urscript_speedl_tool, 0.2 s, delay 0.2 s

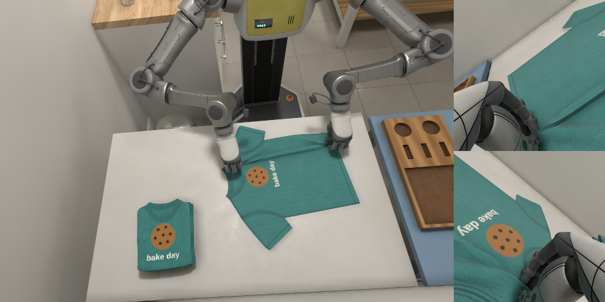R -45 922 408, 1 100 0, 18 0 -98, 8, tips 17 39 134, 25 63 135, 7 63 135, -11 64 132. L 319 922 475, 0 100 -1, -18 1 98, 2, tips 18 -45 132, 24 -62 134, 6 -64 134, -11 -62 131. Base. Camera 938, -7 89 44, 100 8 0

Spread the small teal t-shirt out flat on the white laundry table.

speedl(in_tool([0.000, 0.000, 0.000, 0.00, 0.00, 0.00]), a=5) # right
rq_move(255) # right
set_thumb([0.015, 0.133, -0.049]) # right
set_index([-0.009, -0.075, -0.025]) # right
set_middle([0.000, -0.041, -0.014]) # right
set_ring([0.000, -0.017, 0.000]) # right
speedl(in_tool([0.000, 0.000, 0.000, 0.00, 0.00, 0.00]), a=5) # left
rq_move(255) # left
set_thumb([0.005, -0.017, -0.011]) # left
set_index([-0.004, 0.011, -0.001]) # left
set_middle([0.000, 0.008, -0.001]) # left
set_ring([0.000, 0.005, 0.000]) # left
set_base([0.000, 0.000, 0.00])
